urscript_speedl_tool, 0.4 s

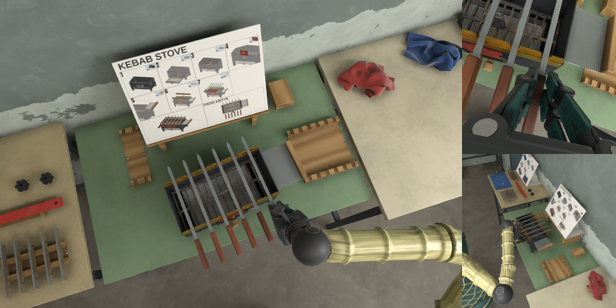R 141 1032 133, -19 87 45, 92 0 39, 15. Base. Camera 1221, 0 96 29, 100 0 0

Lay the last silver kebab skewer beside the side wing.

speedl(in_tool([0.000, -0.004, -0.001, 0.00, 0.00, 0.00]), a=5)
rq_move(255)
set_base([0.000, 0.000, 0.000])
